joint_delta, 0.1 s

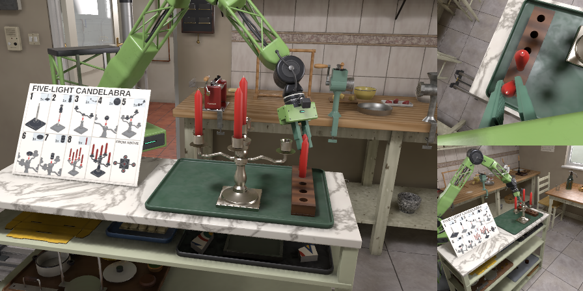R joints -19 37 99 -37 25 -115, 931 237 107, 45 -12 -88, -26 -97 0, 20. Torso joints 572. Base. Camera 1585 -669 511, -71 61 -34, 65 76 1

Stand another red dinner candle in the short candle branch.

R500500500500500500494 B500500500
